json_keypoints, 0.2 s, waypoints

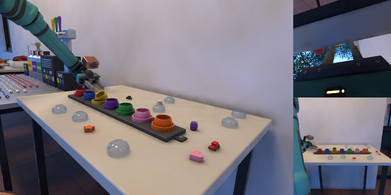R 635 -11 21, -22 -91 -34, 97 -24 1, 46. Camera 0 -680 191, 84 50 -23, 52 -86 4
{"arm": {"points": [662.1, 98.1, 62.1, 602.9, -3.4, 20.9, 667.3, -19.4, 21.2]}}

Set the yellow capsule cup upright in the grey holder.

{"arm": {"points": [660.8, 92.2, 97.2, 603.3, -4.1, 43.1, 667.8, -19.9, 43.4]}}
